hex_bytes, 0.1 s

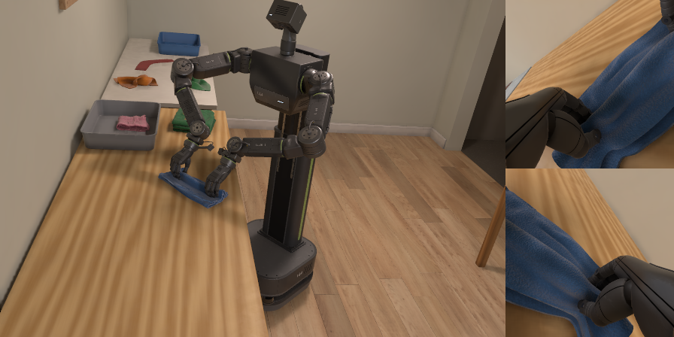R -202 945 1726, -3 100 -4, -67 -5 -74, 8, tips 14 33 103, 19 55 106, 4 54 105, -10 50 103, -24 49 92. L -65 946 1614, -4 100 -3, 67 5 74, 9, tips 15 -35 101, 17 -57 106, 4 -56 105, -10 -52 103, -24 -52 92. Base. Camera 964, 4 46 89, 100 -10 0

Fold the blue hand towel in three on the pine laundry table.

7F97FC7F3800800800FFF8008008008008008008008008008008008007FE7EC800800800800800800800FF87FF7F4800800800800800800800800800800800800800800800800
